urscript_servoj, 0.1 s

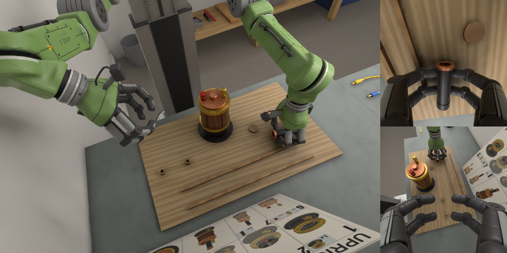R joints 17 2 79 31 95 -141 65, 571 -186 257, 13 60 -79, 98 -21 1, 27, tips 19 -21 130, 18 22 131, -18 21 130, -18 -21 130. L joints -2 23 32 31 33 -105 22, 612 181 14, 0 0 -100, -98 21 0, 19, tips 18 19 129, 18 -16 129, -18 -16 129, -18 18 130. Torso joints 802. Base. Camera 880 -155 620, -58 10 -81, 35 93 -13
servoj([0.2960, 0.0338, 1.3720, 0.5447, 1.6626, -2.4623, 1.1292]) # right
rq_move(200) # right
set_thumb([0.019, -0.021, 0.130]) # right
set_index([0.018, 0.022, 0.131]) # right
set_middle([-0.018, 0.021, 0.130]) # right
set_ring([-0.018, -0.021, 0.130]) # right
servoj([-0.0313, 0.4095, 0.5671, 0.5402, 0.5756, -1.8292, 0.3907]) # left
rq_move(217) # left
set_thumb([0.018, 0.019, 0.129]) # left
set_index([0.018, -0.016, 0.129]) # left
set_middle([-0.018, -0.016, 0.129]) # left
set_ring([-0.018, 0.018, 0.130]) # left
set_torso([0.802])
set_base([0.000, 0.000, 0.0000])

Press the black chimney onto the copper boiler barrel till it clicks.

set_thumb([0.019, -0.022, 0.130]) # right
set_index([0.018, 0.021, 0.131]) # right
set_middle([-0.018, 0.020, 0.131]) # right
set_ring([-0.018, -0.020, 0.131]) # right
servoj([-0.0317, 0.4094, 0.5687, 0.5403, 0.5762, -1.8310, 0.3920]) # left
rq_move(247) # left
set_thumb([0.018, 0.004, 0.120]) # left
set_index([0.018, 0.008, 0.115]) # left
set_middle([-0.018, 0.009, 0.114]) # left
set_ring([-0.018, -0.008, 0.113]) # left
set_base([0.000, 0.000, 0.0002])
